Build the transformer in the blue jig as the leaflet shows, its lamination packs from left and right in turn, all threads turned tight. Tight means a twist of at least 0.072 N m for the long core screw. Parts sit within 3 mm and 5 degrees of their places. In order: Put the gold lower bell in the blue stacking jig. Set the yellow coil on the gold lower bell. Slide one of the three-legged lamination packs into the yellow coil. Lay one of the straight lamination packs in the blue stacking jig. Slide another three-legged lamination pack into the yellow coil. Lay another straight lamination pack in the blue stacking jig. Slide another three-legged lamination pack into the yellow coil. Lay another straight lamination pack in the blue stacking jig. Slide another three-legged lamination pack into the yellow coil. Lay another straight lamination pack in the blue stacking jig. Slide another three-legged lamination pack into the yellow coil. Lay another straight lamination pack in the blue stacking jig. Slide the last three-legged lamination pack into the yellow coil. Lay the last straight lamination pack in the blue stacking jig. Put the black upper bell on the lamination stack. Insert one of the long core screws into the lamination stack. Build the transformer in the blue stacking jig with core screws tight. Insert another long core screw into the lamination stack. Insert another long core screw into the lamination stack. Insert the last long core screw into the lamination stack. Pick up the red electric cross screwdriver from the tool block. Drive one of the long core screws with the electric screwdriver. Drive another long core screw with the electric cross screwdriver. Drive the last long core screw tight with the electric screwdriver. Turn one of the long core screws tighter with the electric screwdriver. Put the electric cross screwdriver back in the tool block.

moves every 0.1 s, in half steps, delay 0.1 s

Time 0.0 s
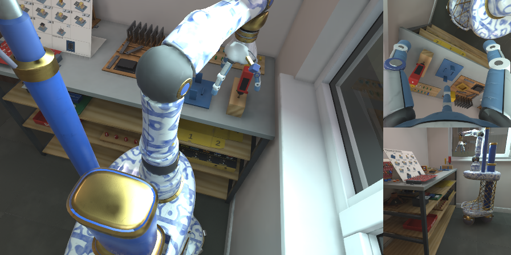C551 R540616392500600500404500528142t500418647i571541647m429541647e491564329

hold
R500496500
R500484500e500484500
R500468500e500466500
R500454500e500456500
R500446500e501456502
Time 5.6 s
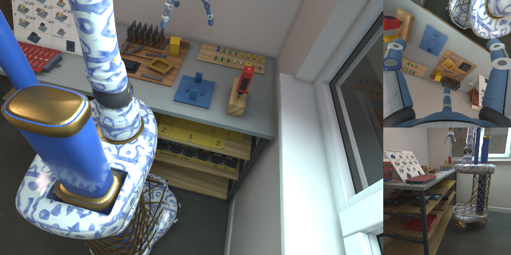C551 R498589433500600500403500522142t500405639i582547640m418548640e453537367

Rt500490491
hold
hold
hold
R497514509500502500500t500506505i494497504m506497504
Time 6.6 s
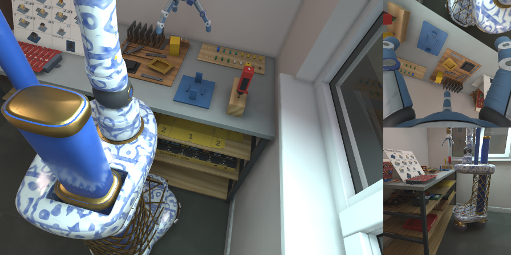C551 R496603443500600499404500527142t500408641i580547640m420547640e454536375

R479600574502512499500t500510505i488493506m512493506
R479600574503512501500t500508503i489493504m511493504
R481600573503510501500t500506501i492495502m508495502
R480600571502510499500t500505501i494496501m506496501
R478600572502512499500t500505500i495497500m505497500
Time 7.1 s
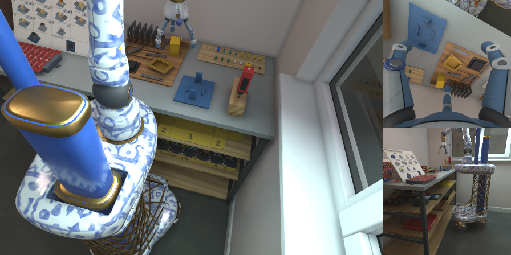C551 R490629462500600499407500536137t500422647i566538646m434538646e455538395

R479600574503512501500t500503500i495497500m505497500
R481598573503510501500t500503500
R481598573503510501500t500503500
R479600574502510499500t500504500
R479600574502510499500t500501500i497498501m503498501
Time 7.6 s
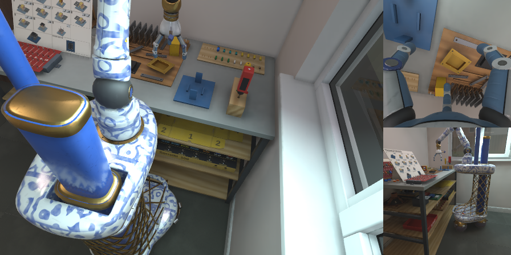C551 R485655481500600499411500545125t500428647i561535646m439535646e456548420

R481592565504510499500t500501500i501500500m500501500
R484584556504508499500i501501500m499501500
R489566538503506501500e494544552
R492546524e493530533
R498522511502502499500e498514516
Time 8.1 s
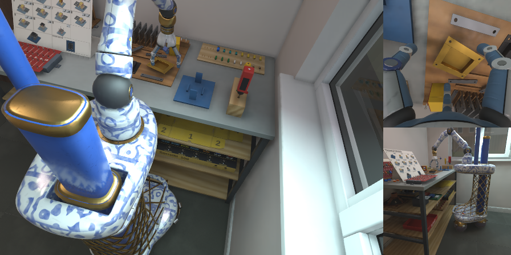C551 R482675493499600499414500551125t500429647i561535647m439535647e456560436

hold
R501500502
hold
R500502500
R500518500
R500534500
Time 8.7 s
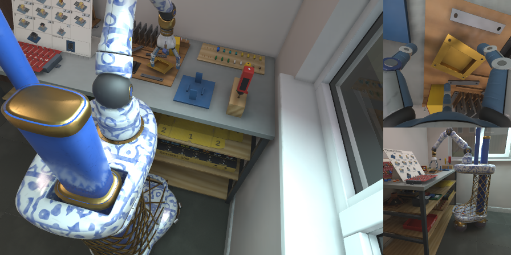C551 R482676494500600500414500551125t500429647i561535647m439535647e456562437

R500540500
R500536500
R500522500
hold
hold
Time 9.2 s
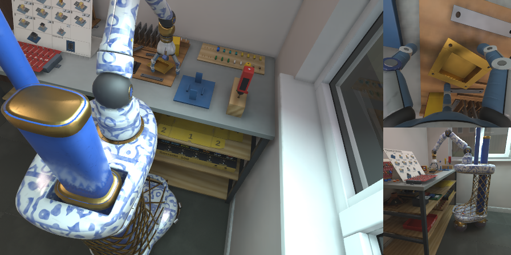C551 R482684494500600500414500551125t500429647i561535647m439535647e457565441

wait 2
Ri492495500m508495500
Ri488493502m512493502
Ri488493501m512493501
Ri487493501m510494500
Ri485492500m512494500
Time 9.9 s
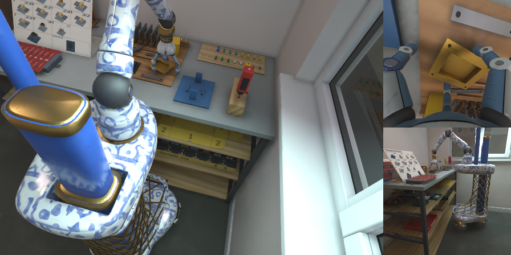C551 R482684494500600500414500551113t500429647i554530648m447530648e457565440

Ri484494500m513495500
Ri485496500m513498500
Ri487499500
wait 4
R499496498
hold
hold
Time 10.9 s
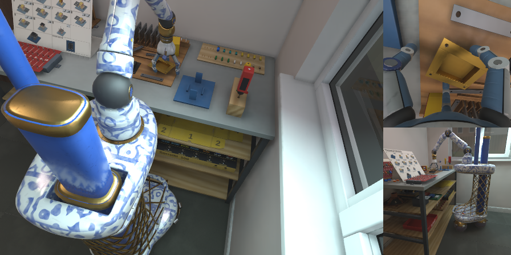C551 R482684494500600500414500551110t500429647i552526648m447527647e457565440

hold
R500484500
R502470499
R507464493501506502500
R515466483501514502500
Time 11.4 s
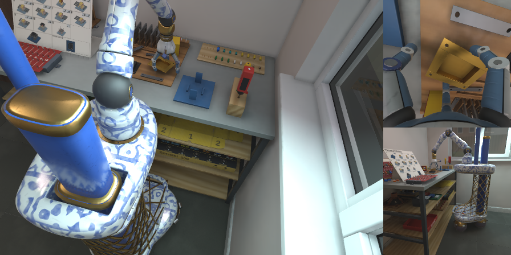C551 R482681494500600500414500551110t500429647i552526648m447527647e456564439

R527470468500526500500
R540474455500540500500
R554474440500554500500
R562472430500560500500
R566472425498564501500e508476468
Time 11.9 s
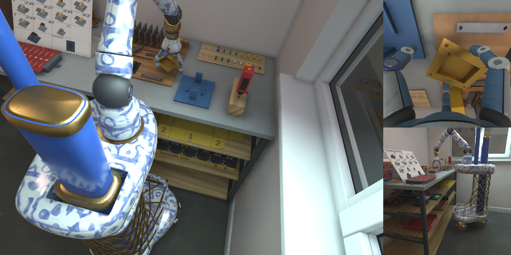C551 R491674482500600501436500577110t500429647i552526648m447527647e459556430

R566472425498564501500e507480471
R566470425498564501500
R566470425498564501500
R564474429498562501500
R560480434499558498500
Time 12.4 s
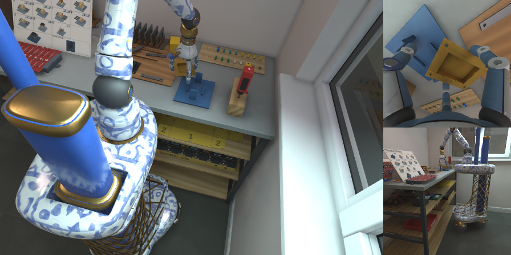C551 R508667463499600500489500599110t500429647i552526648m447527647e462551423

R547496445499548498500
R536514460500534500500
R522528478498520501500
R511532491
R502522496499502498500
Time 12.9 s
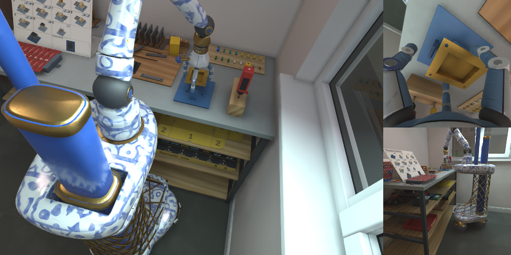C551 R518668452499600500522500598110t500429647i552526648m447527647e465551423

hold
hold
hold
R497506499503502501500
R496512501
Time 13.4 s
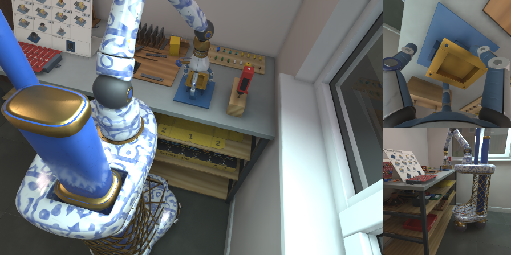C551 R518671452500600499523501597110t500429647i552526648m447527647e466553424

R497510499502502499500
hold
hold
hold
R500498500
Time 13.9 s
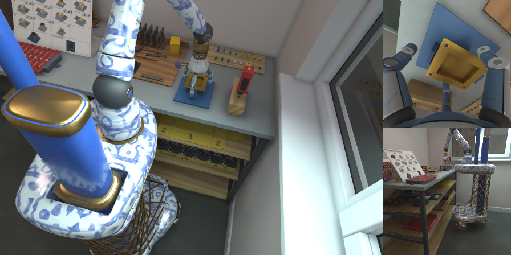C551 R518673452500600500524500597110t500429647i552526648m447527647e467553425

R500500500
R500504500
R500508500
R500510500
R500508500
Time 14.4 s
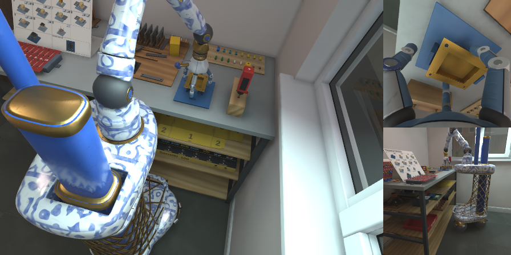C551 R518674452500600500524500597110t500429647i552526648m447527647e467554425

R500508500
R500510500
R500510500
R500510500
R500510500
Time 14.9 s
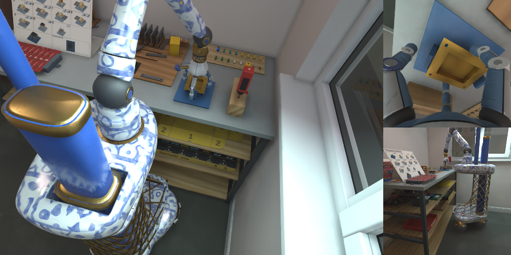C551 R518678452500600500524500597110t500429647i552526648m447527647e469555427

R500510500
R500508500
R499508498
R499508498e501508509
R500510500
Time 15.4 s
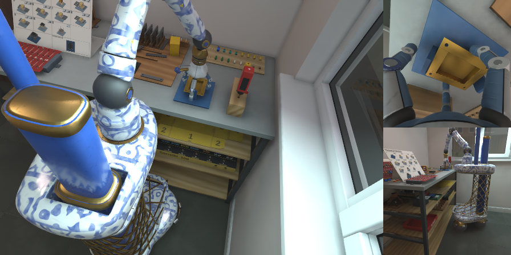C551 R518681452500600500524500597110t500429647i552526648m447527647e470557429

R500510500
R500510500
R500506500
R500502500
hold
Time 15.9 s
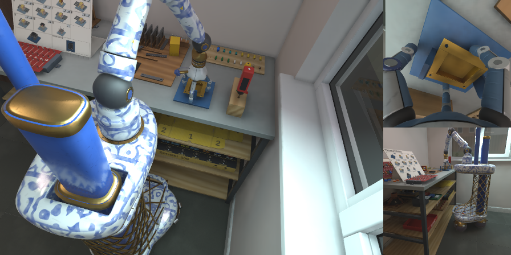C551 R518683452500600500524500597110t500429647i552526648m447527647e470558430

hold
hold
Ri509505500m492505500
Ri511506499m490506499
Ri513508498m489506498
R500502500i509506498m493505499
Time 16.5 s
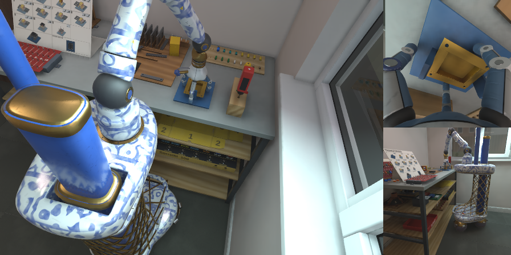C551 R518683452500600500524500597124t500429647i561532647m438532647e470558430

Ri502503500m499503500
R500500500i498501500m502501500
Ri497500500m503500500
hold
hold
Ri499501500
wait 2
R500502500
hold
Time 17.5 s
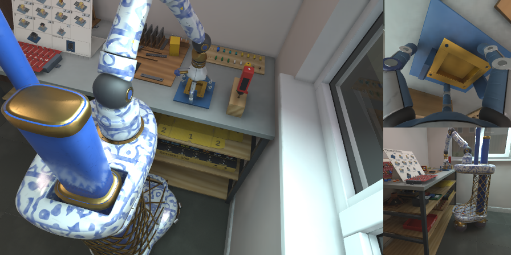C551 R518683452500600500524500597126t500429647i561536647m438535646e470558430

hold
hold
R500480500
R500460500
R500438500
